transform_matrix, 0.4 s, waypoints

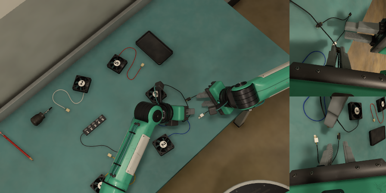R 558 78 73, 47 38 -79, 80 20 57, 26. L 541 141 72, -6 -73 -68, -58 -53 62, 9. Base. Camera 143 454 1489, 34 -13 -93, -44 -90 -4
right matrix: -0.379 0.797 0.470 0.558 0.901 0.202 0.384 0.078 0.211 0.569 -0.795 0.073; gripper: 0.026
left matrix: 0.813 -0.579 -0.060 0.541 -0.431 -0.528 -0.732 0.141 0.392 0.621 -0.679 0.072; gripper: 0.009
base: 0.000 0.000 0.000

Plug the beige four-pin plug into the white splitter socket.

right matrix: -0.188 0.971 0.151 0.534 0.976 0.167 0.140 0.079 0.111 0.173 -0.979 0.043
left matrix: 0.316 -0.948 0.043 0.521 -0.686 -0.260 -0.680 0.151 0.656 0.186 -0.732 0.044; gripper: 0.000
